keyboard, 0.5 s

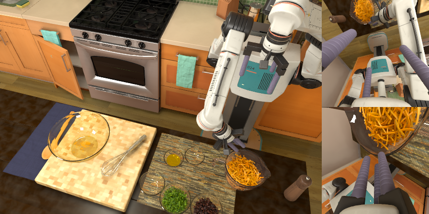R 354 956 599, 65 76 -5, -59 46 -66, 25. L 351 585 644, 0 100 0, -94 0 34, 116. Camera 1094, 0 76 66, 100 0 0

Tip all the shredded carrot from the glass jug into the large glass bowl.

R> d15 f36 s3 x25
